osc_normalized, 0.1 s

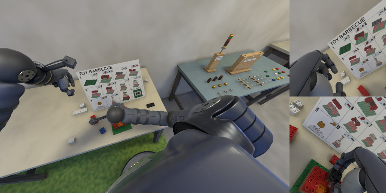R 435 -70 95, 0 0 -100, 96 -28 0, 26, tips 15 26 124, 23 67 125, 5 67 125, -10 42 56, -22 42 51. L 522 40 339, 0 0 -100, -97 26 0, 12, tips 18 -28 106, 17 -66 108, 6 -44 74, -10 -40 66, -22 -39 59. Base. Head -37 53. Camera 110 -44 662, 48 -36 -80, -60 -80 0

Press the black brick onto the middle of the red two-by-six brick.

[0.000, 0.003, -0.008, 0.000, 0.000, 0.000, 0.77, 0.000, 0.000, 0.000, 0.000, 0.000, 0.000, 0.000, 0.000, 0.000, 0.000, 0.000, 0.000, 0.000, 0.000, 0.000, 0.000, 0.000, 0.000, 0.000, 0.000, 0.000, 0.75, 0.000, 0.000, 0.000, 0.000, 0.000, 0.000, 0.000, 0.000, 0.000, 0.000, 0.000, 0.000, 0.000, 0.000, 0.000, 0.000, 0.000, 0.000, 0.000, 0.000]
